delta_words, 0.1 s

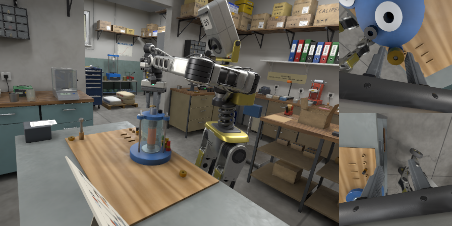R -134 151 1314, 0 100 0, 59 0 80, 47. L -61 219 902, 0 100 0, -97 0 22, 37. Base. Camera 1301, 2 26 96, 100 -9 0

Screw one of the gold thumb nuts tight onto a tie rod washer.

L right 0 cw 10 close 18 B500500500
